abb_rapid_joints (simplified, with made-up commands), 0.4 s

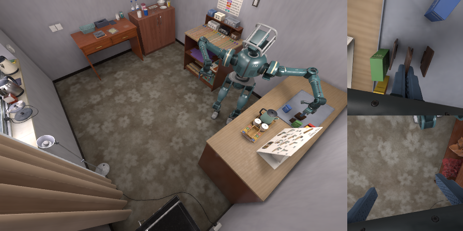R joints -7 111 12 128 109 -81 40, 325 -342 204, 0 0 -100, 0 100 0, 110. L joints 74 112 -84 92 95 -80 47, 229 646 119, 1 1 -100, -92 39 -1, 3. Torso joints 368. Base. Camera 1489 2 1298, -45 -30 -84, -52 86 -3
T_ROB_R: MoveAbsJ [-7.4,110.8,12.2,127.6,109.0,-80.8,39.6], v10, fine, tool0;
T_ROB_R: g_MoveTo 110.0;
T_ROB_L: MoveAbsJ [73.9,112.3,-84.1,92.3,95.4,-79.8,47.3], v10, fine, tool0;
T_ROB_L: g_MoveTo 2.8;
Set_torso [368.3];
Set_base [0.0,0.0,0.0];

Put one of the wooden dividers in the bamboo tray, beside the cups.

T_ROB_R: MoveAbsJ [-7.3,110.8,12.2,127.5,109.1,-80.9,39.5], v10, fine, tool0;
T_ROB_L: MoveAbsJ [75.8,102.2,-73.4,92.8,92.7,-91.8,58.9], v300, fine, tool0;
T_ROB_L: g_MoveTo 0.0;
Set_torso [367.1];
Set_base [-0.3,0.1,0.0];
